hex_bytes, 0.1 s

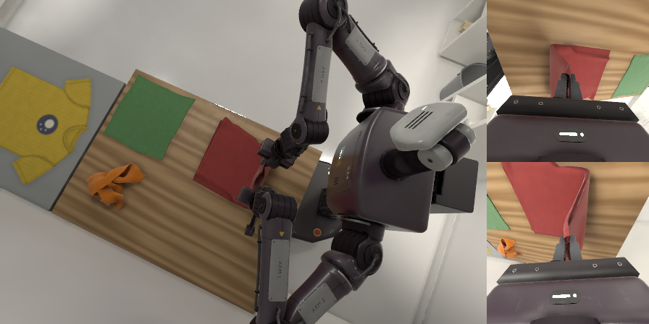R 80 959 188, -31 95 -10, 88 24 -41, 7. L 23 959 65, -20 97 15, -88 -24 41, 5. Base. Camera 2011, 0 98 19, 100 0 0

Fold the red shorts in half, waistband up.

7FE8157FA800800800EE07FB7E57F9800800800FAA81B7F6800
